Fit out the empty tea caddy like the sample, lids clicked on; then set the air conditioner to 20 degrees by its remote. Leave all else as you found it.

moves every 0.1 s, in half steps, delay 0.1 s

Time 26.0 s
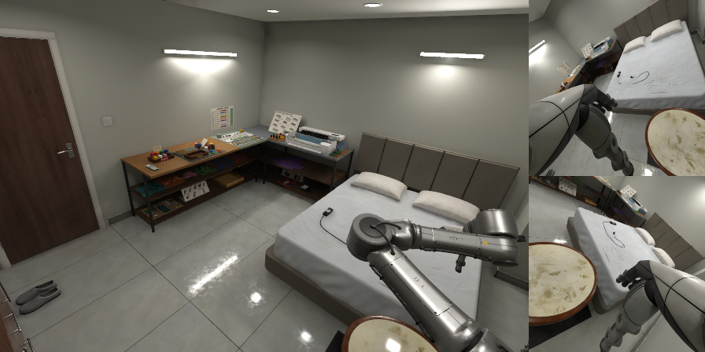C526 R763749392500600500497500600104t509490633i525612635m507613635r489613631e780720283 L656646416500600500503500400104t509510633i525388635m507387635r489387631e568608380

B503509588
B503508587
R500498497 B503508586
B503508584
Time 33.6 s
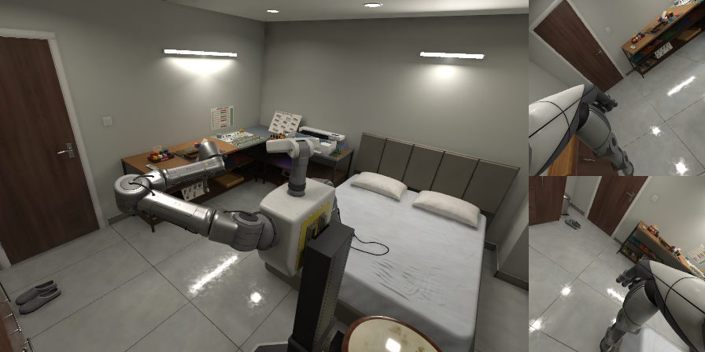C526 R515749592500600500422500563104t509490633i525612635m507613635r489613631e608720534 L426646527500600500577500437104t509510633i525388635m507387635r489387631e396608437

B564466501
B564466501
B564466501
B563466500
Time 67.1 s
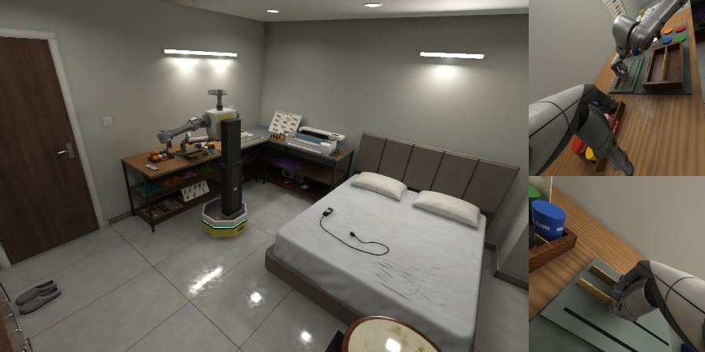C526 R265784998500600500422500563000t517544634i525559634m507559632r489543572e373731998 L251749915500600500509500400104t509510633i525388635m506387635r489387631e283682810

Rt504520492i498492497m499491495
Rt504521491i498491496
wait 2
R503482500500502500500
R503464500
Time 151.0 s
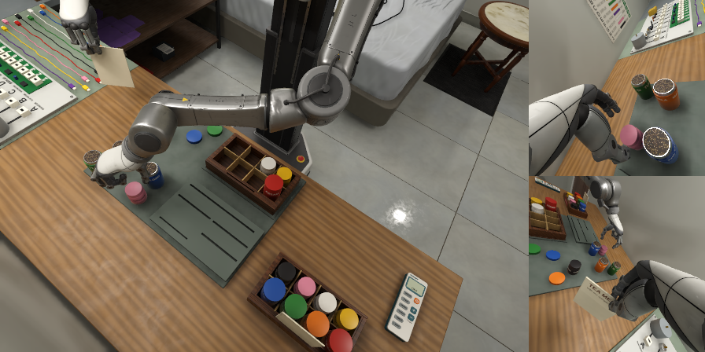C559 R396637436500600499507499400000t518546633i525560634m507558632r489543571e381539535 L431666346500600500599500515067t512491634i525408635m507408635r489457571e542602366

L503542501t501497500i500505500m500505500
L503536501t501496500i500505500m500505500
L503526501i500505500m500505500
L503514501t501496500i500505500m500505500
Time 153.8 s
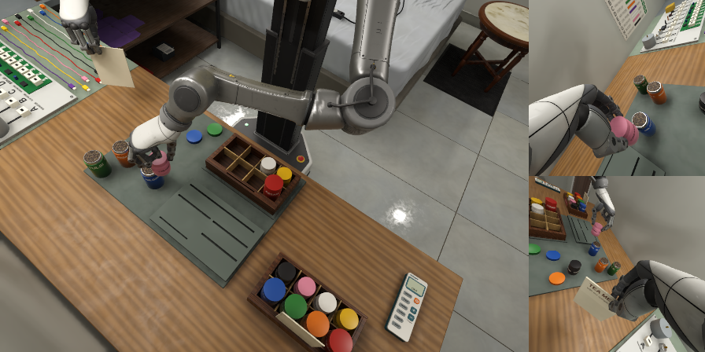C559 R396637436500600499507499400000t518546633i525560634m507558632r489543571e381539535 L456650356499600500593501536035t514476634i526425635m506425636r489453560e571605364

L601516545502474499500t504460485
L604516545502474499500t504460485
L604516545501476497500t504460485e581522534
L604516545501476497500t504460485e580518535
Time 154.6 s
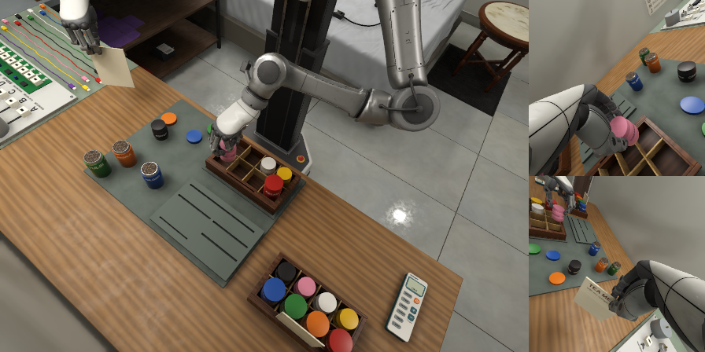C559 R396637436500600500507500400000t518546633i525560634m507558632r489543571e381539535 L497656374498600500574501567035t514476634i526425635m506425636r489453560e607616381

L574516534501482497500t504460485
L546526521501488497500t504460485
L524534510t504460485
L509524503t504460485e505502507
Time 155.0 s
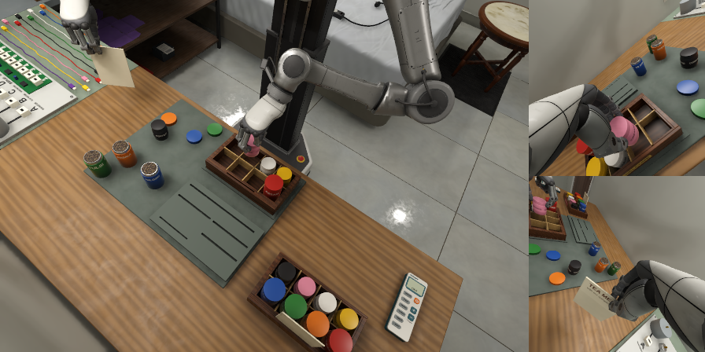C559 R396637436500600499507499400000t518546633i525560634m507558632r489543571e381539534 L510661380499600500566500575035t514476634i526425635m506425636r489453560e615618389

L504510502t504460485e501498497
Lt503460485
Lt503460485
L501498502t503460485
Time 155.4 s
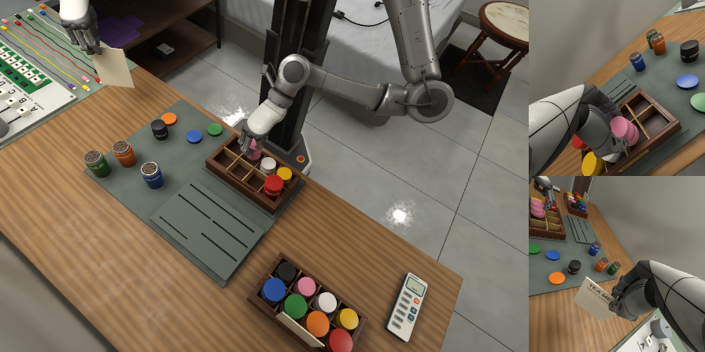C559 R396637436500600500507500400000t518546633i525560634m507558632r489543571e381539534 L511663380500600500566500575035t514476634i526425635m506425636r489453560e616618388

L500510500t503460485
L498524501t503460485
L499536503t503460485
L501542502t503460485
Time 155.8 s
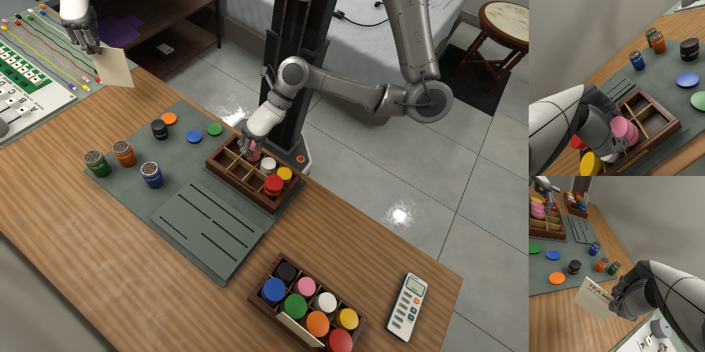C559 R396637436500600500507500400000t518546633i525560634m507558632r489543571e381539534 L510666380500600500566500575035t514476634i526425635m506425636r489453560e615620390

L503538501t503460485
L503526501t503460485
L501512502t503460485
L501504502t503460485
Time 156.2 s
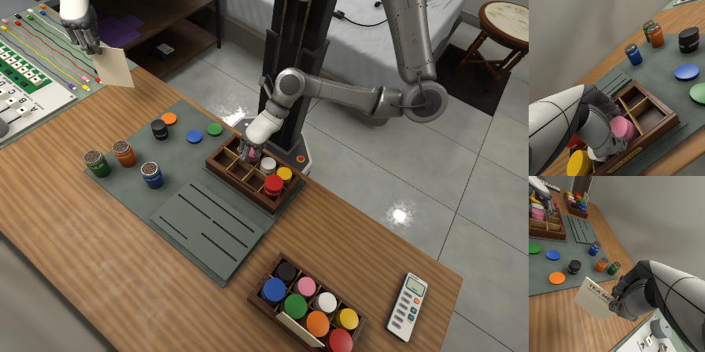C559 R396637436500600500507500400000t518546633i525560634m507558632r489543571e381539534 L510674380500600500566500575035t514476634i526425635m506425636r489453560e616621393

Lt503460485
Lt503460485
L503498501t502469490i498517495m500516494
L503500501t500489498i499506499m500506498
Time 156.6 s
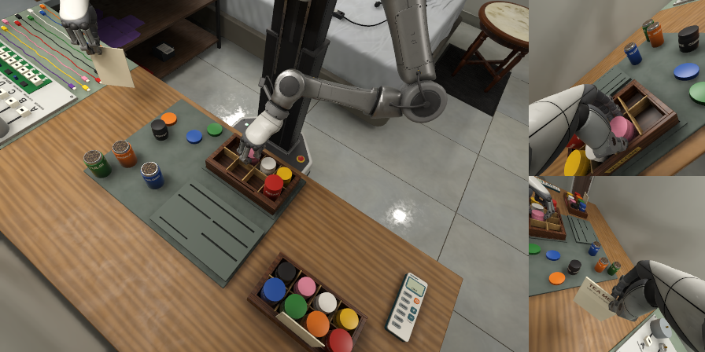C559 R396637436500600500507500400000t518546633i525560634m507558632r489543571e381539534 L510674380500600500566500575035t514476634i526425635m507425636r489453560e616622393

Lt500501500i500499500m499500500
Lm500499500
Li500499500m500499500
Lt500500499i500499500m500499500
Lt500502500i500497500m500497500
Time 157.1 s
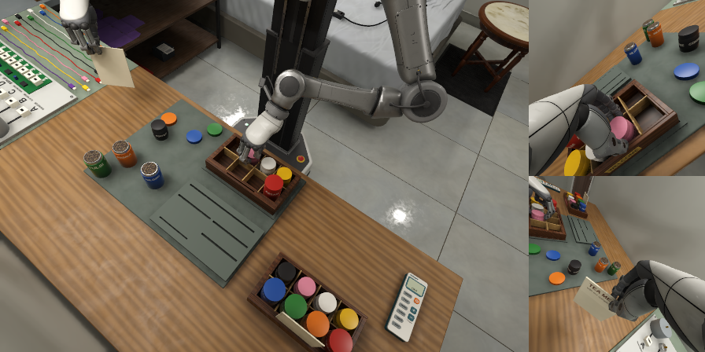C559 R396637436500600500507500400000t518546633i525560634m507558632r489543571e381539534 L510674380500600500566500575040t514479634i526423636m506423636r489453560e616622393

Lt499505500i499493500m500493500r500501503
Lt499507500i499491500m500491500r500501506
L501492502t499507500i500490500m500491500r500501506
L501472502t499508500i500490500m500491500r500501506e498490487
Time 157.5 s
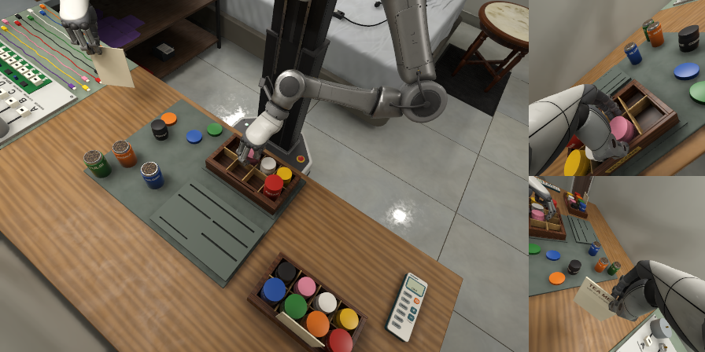C559 R396637436500600500507500400000t518546633i525560634m507558632r489543571e381539534 L510674380500600500566500575054t513485634i525415636m506415636r489454565e616622393

L497456502r500502505e491488480
L480458506r500502504e475500481
L460470513500498500500t500501500e449518486
L433484522500496500500e421536491
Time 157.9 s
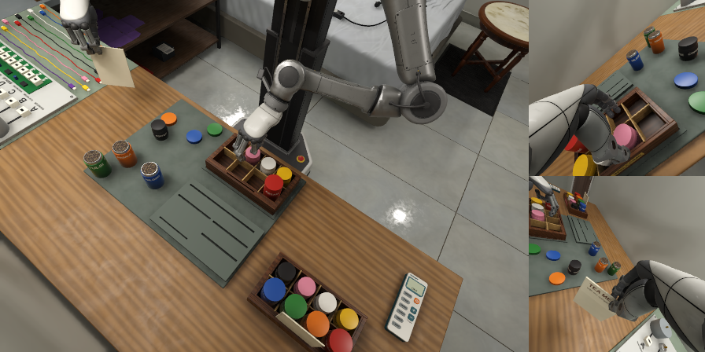C559 R396637436500600500507500400000t518546633i525560634m507558632r489543571e381539534 L506666381500600500566500575068t512491634i525407636m507408636r489457571e611622390

L413492528e397546495
L402494531500498500500e386546501
L402494531500496500500e384538505
L401496532e384530507
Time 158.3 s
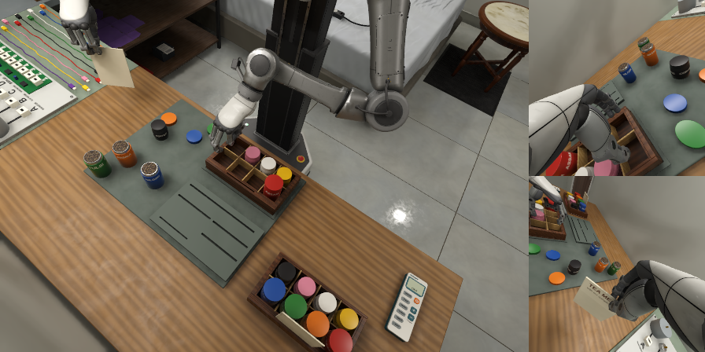C559 R395637436500600500507500400000t518546633i525560634m507558632r489543571e381539534 L486665387500600500564500577068t512491634i525407636m506408636r489457571e588631390

L402494534498496501500e386522511
L402494534e388516514
L402494531500496500500e390510517
L402494531e392504519
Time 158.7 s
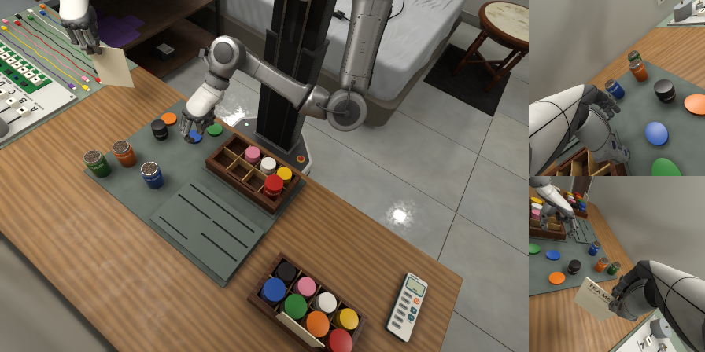C559 R395637436500600500507500400000t518546633i525560634m507558632r489543571e381539534 L465665394501600500562500579068t512491634i525407636m506408636r489457571e565635393

L402494531499496503500e395498521
L404496530e399492523
L408496529499498503500e406488526
L423494526e419486524
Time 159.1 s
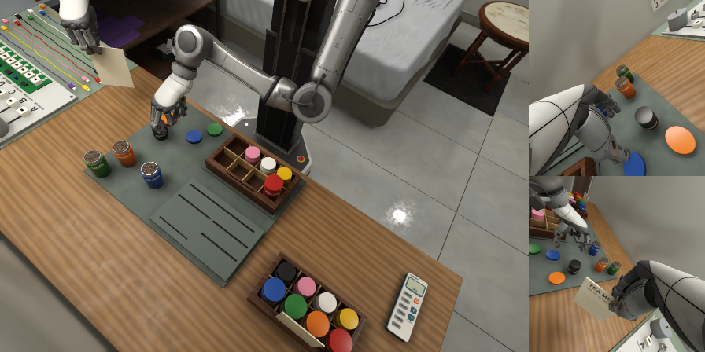C559 R395637436500600500507500400000t518546633i525560634m507558632r489543571e381539534 L444664400500600500560500580068t512491634i525407636m506408636r489457571e543633398

L445496519499498503500e442488518
L472496509
L495498503
L504498499500500500500
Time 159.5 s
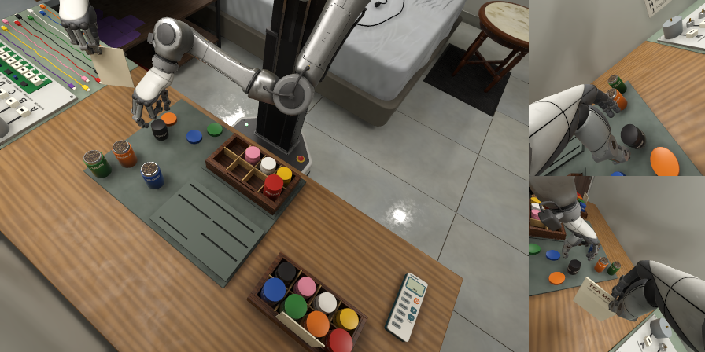C559 R395637436500600500507500400000t518546633i525560634m507558632r489543571e381539534 L436663402500600500559500581068t512491634i525407636m506408636r489457571e536632400

hold
hold
L501518502t500498500i500501500m500503500
L501536502t501495500i500504500m500505500
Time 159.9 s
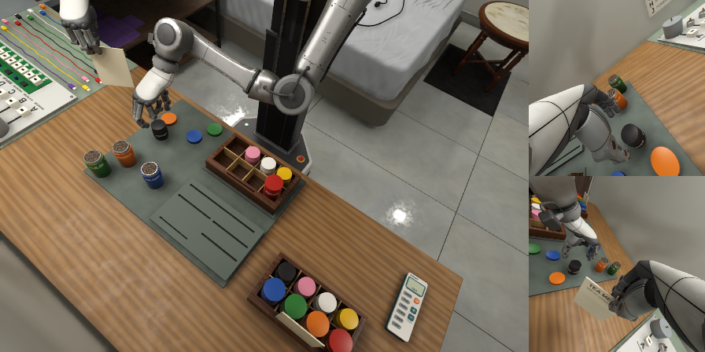C559 R396637436500600500507500400000t518546633i525560634m507558632r489543571e381539534 L436664402500600500559500581068t512491634i525407636m506408636r489457571e536632400

L501544502m500505500
L503542501t501496500i500504500m500506500
L504536499t501496500i500505500m500506500
L503526501t501496500m500506500
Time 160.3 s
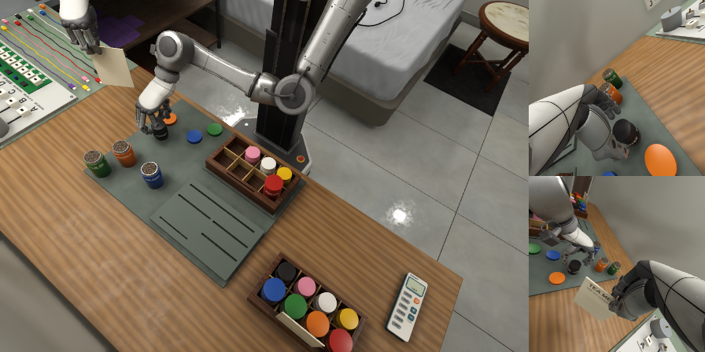C559 R396637436500600500507500400000t518546633i525560634m507558632r489543571e381539534 L436674402500600500559500581056t513486634i525412636m506416636r489457571e538634403

L503514501t501496500i500505500m500506500
Lt501496500i500505500m500506500
Lt501496500i500506500m500506500
Lt501496500i500506499m500506499
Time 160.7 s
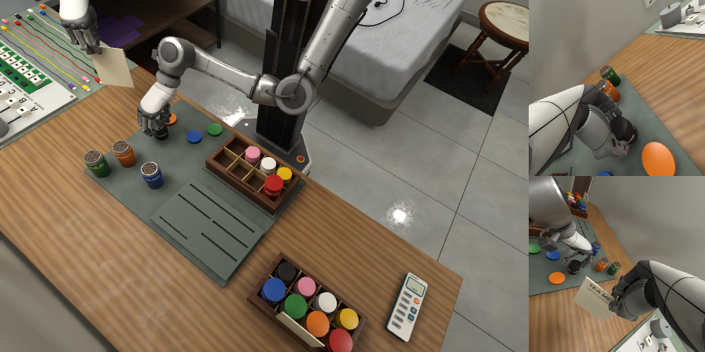C559 R395637436500600499507500400000t518546633i525560634m507558632r489543571e381539534 L436676402500600500559500581044t513481634i525419636m506423636r489457571e538634403

Lt501496500i500506500m500500499
Lt500501500i500505500
Li500504500
Lt501492499m500505499
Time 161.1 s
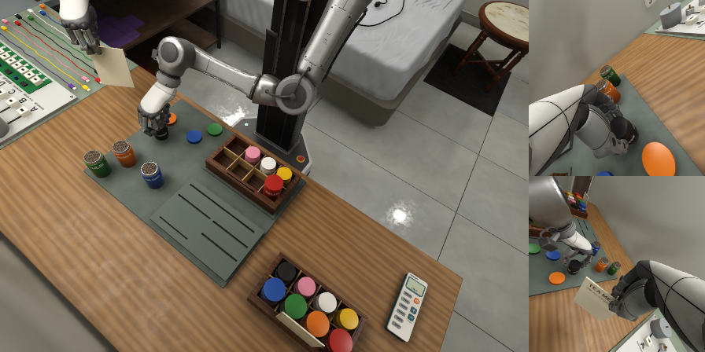C559 R396637436500600500507500400000t518546633i525560634m507558632r489543571e381539534 L436676402500600500559500581041t514480634i526424636m506422635r489457571e538634403

Lt502475494i499510497m500512496r500499497
L503496501t504463489i498516495m500518494r500500497
L506484501t502472492i498514496m500514495r500500497
L509470499t502472492i498515496m500515495r500500497e498492487
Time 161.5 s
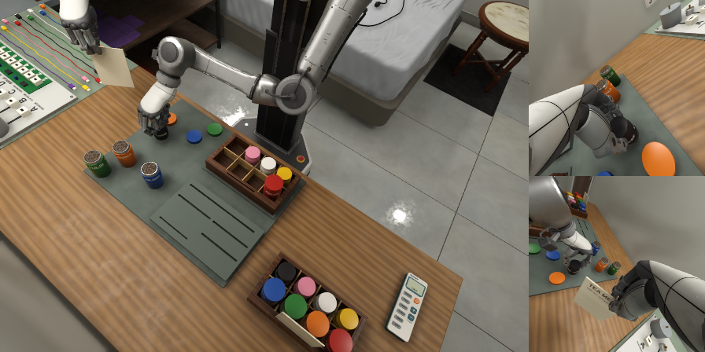C559 R395637436500600500507500400000t518546633i525560634m507558632r489543571e381539534 L436675402500600500559500581036t514477634i526425635m507425635r489456568e538634403

L525470495500502500500t502472492r500500497
L546478490t502470491i498516496m499516495r500500497
L572480485500504500500t503466489i497518495m499517494r500499497
L591478481t504462487i497520494m499519493r500499497e580506472
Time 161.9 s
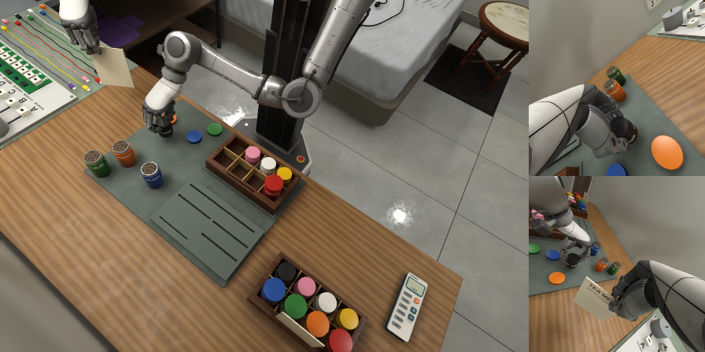C559 R395637436500600499507499400000t518546633i525560634m507558632r489543571e381539534 L445670400500600500560500580036t514477634i526425635m506425635r489456564e546635399

L601476477500504500500t504460486m500520492r500499497e589502468
L602476479502504499500t504460486e591498469
L602476479502504499500t504460485r500499498e591496474
L601476477502504499500t504460485e593490477
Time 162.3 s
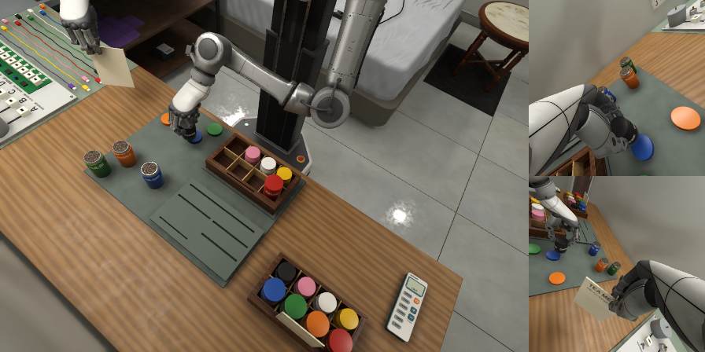C559 R396637436500600500507500400000t518546633i525560634m507558632r489543571e381539534 L463666396499600500562501578035t514477634i526426635m507425635r489455561e561635394

L599476478499504498500t504460485r500498499e595484479
L599478478499504498500t504461486e596478480
L599478478502504499500t504461486e600474482
L596478477502504499500t504461486e597470486
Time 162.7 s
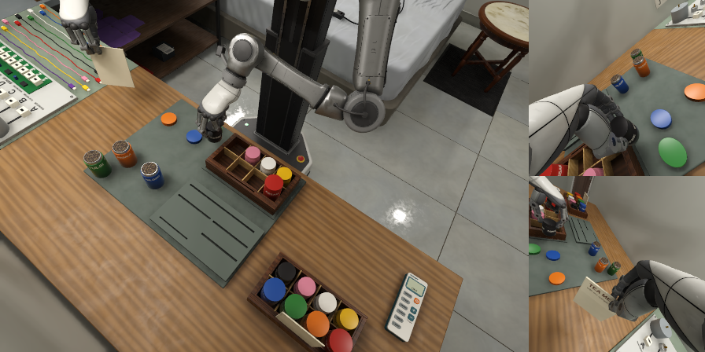C559 R396637436500600499507499400000t518546633i525560634m507558632r489543571e381539534 L486661391499600500565500576035t514477634i526425635m507425635r489453560e587631389

L580484482t504461486e583470489
L559494486499502498500t504461486
L534514493t504461486
L516528499t504461486
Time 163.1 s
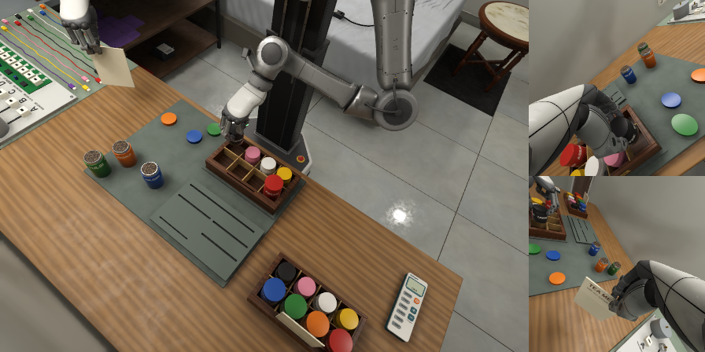C559 R396637436500600500507500400000t518546633i525560634m507558632r489543571e381539534 L498660388500600500566500575035t514477634i526425635m507425635r489453560e601626389

L506524501t504461486
Lt504461486
Lt504460486
Lt504460486
L501500502t504461486
L501510502t504461486
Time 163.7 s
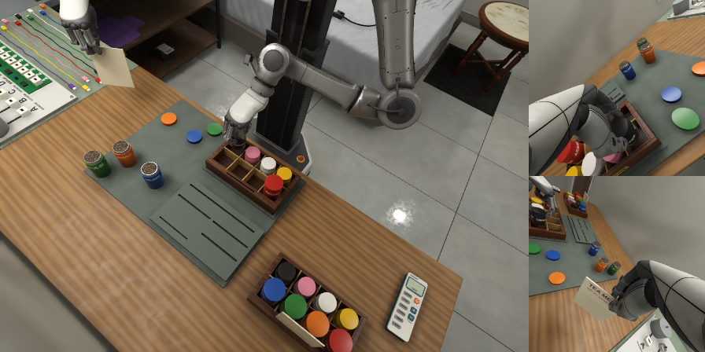C559 R396637436500600500507500400000t518546633i525560634m507558632r489543571e381539534 L499663388500600500566500575035t514477634i526425635m507425635r489453560e602627390

L501524502t504461486
L501536502t504460486
L501542502t504460486
L503536501t504460486
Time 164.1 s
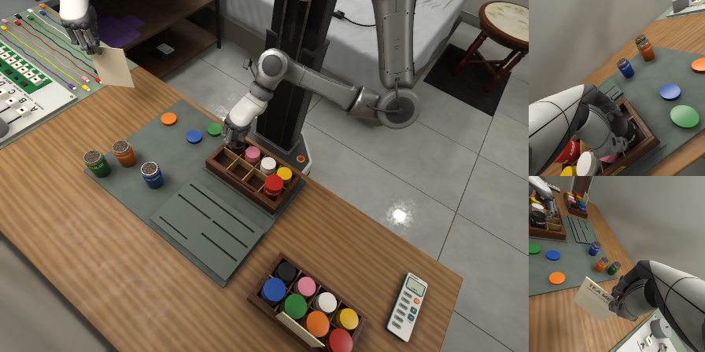C559 R396637436500600500507500400000t518546633i525560634m507558632r489543571e381539534 L498669388500600500566500575035t514477634i526425635m507425635r489453560e603628393

L503526501t504461486
L503512501t504461486
Lt504460486
Lt504460486
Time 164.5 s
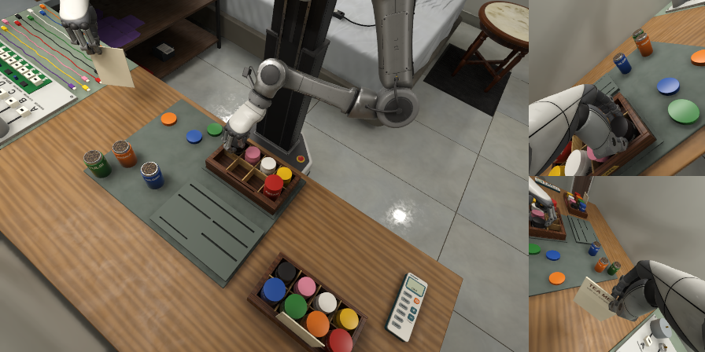C559 R396637436500600500507500400000t518546633i525560634m507558632r489543571e381539534 L498674388500600500566500575035t514477634i526425635m507425635r489453560e603629394

Lt504460486
L501500502t503469491i497515496m499515494
Lt501489498i499505499m500505498
L503500501t500501500i500499500m500499500
L503500501
